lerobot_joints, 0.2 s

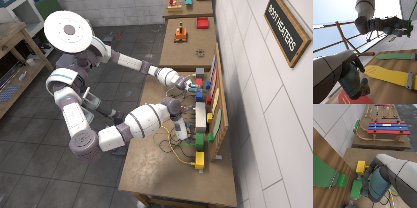R joints 125 53 -103 98 -113 82 -21, 842 -339 205, 51 30 -80, -11 -91 -41, 0, tips 25 43 133, 27 68 135, 9 56 79. L joints 74 19 -48 82 24 23 -27, 918 -99 323, 91 -39 16, 37 57 -74, 11, tips 24 -36 133, 26 -80 136, 9 -54 93. Torso joints 446. Base. Camera 802 -835 1127, -17 60 -78, 98 14 -11
{"right_j1.pos": 125.4, "right_j2.pos": 53.4, "right_j3.pos": -102.9, "right_j4.pos": 98.2, "right_j5.pos": -113.2, "right_j6.pos": 82.1, "right_j7.pos": -21.1, "right_grip.pos": 0, "right_thumb_x.pos": 24.8, "right_thumb_y.pos": 42.8, "right_thumb_z.pos": 133.2, "right_index_x.pos": 27.3, "right_index_y.pos": 68.4, "right_index_z.pos": 135.5, "right_middle_x.pos": 8.6, "right_middle_y.pos": 55.8, "right_middle_z.pos": 78.8, "left_j1.pos": 74.4, "left_j2.pos": 19.2, "left_j3.pos": -48.3, "left_j4.pos": 82.5, "left_j5.pos": 23.9, "left_j6.pos": 22.5, "left_j7.pos": -26.7, "left_grip.pos": 9, "left_thumb_x.pos": 23.7, "left_thumb_y.pos": -36.1, "left_thumb_z.pos": 133.4, "left_index_x.pos": 26.0, "left_index_y.pos": -80.3, "left_index_z.pos": 135.8, "left_middle_x.pos": 8.7, "left_middle_y.pos": -54.4, "left_middle_z.pos": 92.7, "t1.pos": 445.6, "forward.pos": 0.0, "left.pos": 0.0, "turn_left.pos": 0.0}

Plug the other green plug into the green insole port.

{"right_j1.pos": 121.6, "right_j2.pos": 49.1, "right_j3.pos": -103.4, "right_j4.pos": 91.0, "right_j5.pos": -113.8, "right_j6.pos": 78.9, "right_j7.pos": -22.6, "right_grip.pos": 0, "right_thumb_x.pos": 26.6, "right_thumb_y.pos": 55.5, "right_thumb_z.pos": 127.2, "right_index_x.pos": 29.7, "right_index_y.pos": 56.4, "right_index_z.pos": 128.4, "right_middle_x.pos": 8.6, "right_middle_y.pos": 55.8, "right_middle_z.pos": 78.9, "left_j1.pos": 74.4, "left_j2.pos": 19.3, "left_j3.pos": -48.4, "left_j4.pos": 82.5, "left_j5.pos": 23.9, "left_j6.pos": 22.6, "left_j7.pos": -26.6, "left_grip.pos": 9, "left_thumb_x.pos": 23.7, "left_thumb_y.pos": -36.1, "left_thumb_z.pos": 133.4, "left_index_x.pos": 26.0, "left_index_y.pos": -80.3, "left_index_z.pos": 135.8, "left_middle_x.pos": 8.7, "left_middle_y.pos": -54.6, "left_middle_z.pos": 92.6, "t1.pos": 445.7, "forward.pos": 0.0, "left.pos": 0.0, "turn_left.pos": 0.0}
